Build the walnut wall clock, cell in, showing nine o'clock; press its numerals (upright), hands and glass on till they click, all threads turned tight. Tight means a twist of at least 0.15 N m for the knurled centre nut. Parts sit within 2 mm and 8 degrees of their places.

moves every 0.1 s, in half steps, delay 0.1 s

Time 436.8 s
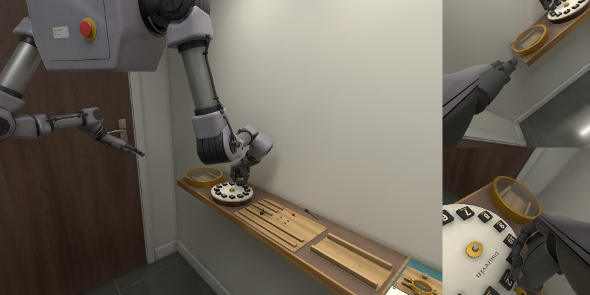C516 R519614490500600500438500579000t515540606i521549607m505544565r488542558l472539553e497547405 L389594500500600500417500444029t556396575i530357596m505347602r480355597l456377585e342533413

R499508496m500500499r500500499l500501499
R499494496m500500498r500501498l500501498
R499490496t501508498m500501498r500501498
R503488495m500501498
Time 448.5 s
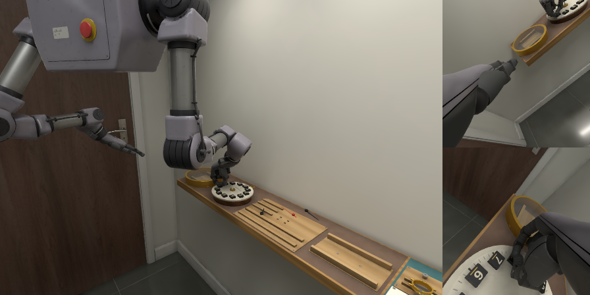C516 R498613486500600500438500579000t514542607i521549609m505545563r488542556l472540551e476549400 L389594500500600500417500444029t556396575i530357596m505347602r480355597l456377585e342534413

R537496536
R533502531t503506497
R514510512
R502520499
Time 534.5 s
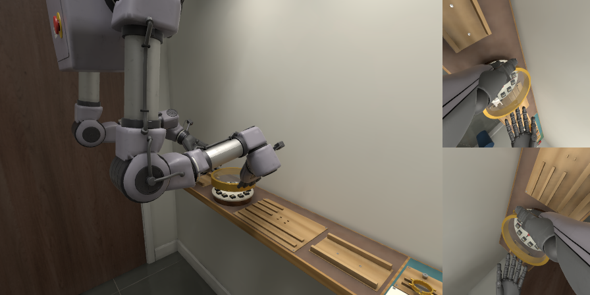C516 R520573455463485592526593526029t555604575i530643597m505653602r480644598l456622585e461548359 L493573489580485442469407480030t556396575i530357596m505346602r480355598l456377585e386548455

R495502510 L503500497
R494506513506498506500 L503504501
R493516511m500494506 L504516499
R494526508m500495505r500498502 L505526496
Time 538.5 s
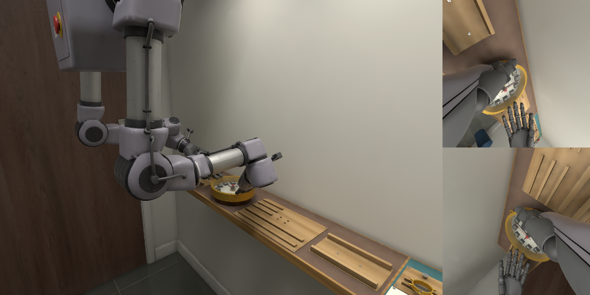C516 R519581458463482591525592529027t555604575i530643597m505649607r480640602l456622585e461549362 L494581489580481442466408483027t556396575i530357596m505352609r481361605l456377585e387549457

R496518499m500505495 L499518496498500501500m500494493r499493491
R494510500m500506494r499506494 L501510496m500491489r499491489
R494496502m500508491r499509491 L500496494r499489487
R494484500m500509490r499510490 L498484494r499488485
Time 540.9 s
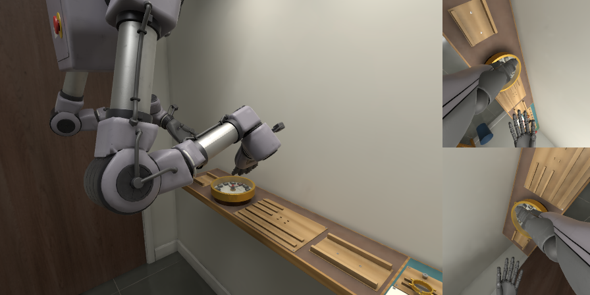C516 R515555442463481591524593529029t555604575i530643597m505653602r480644597l456622585e462542338 L478556489580481443466407483029t556396575i530357596m505347602r480355597l456377585e362540465

hold
hold
hold
hold
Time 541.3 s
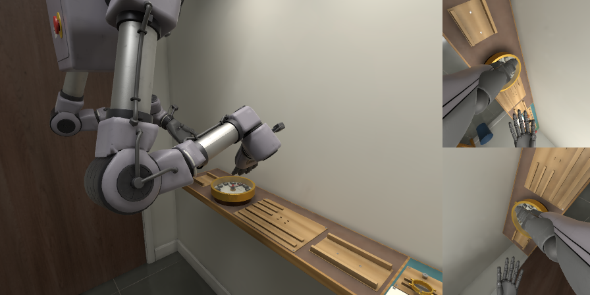C516 R515555442463481591524593529029t555604575i530643597m505653602r480644597l456622585e462542338 L478556489580481443466407483029t556396575i530357596m505347602r480355597l456377585e362540465

hold
hold
hold
hold
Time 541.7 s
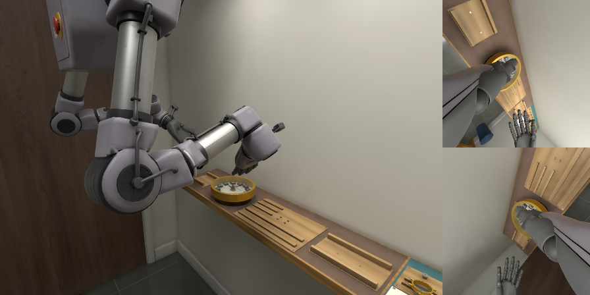C516 R515555442463481591524593529029t555604575i530643597m505653602r480644597l456622585e462542338 L478556489580481443466407483029t556396575i530357596m505347602r480355597l456377585e362540464

done
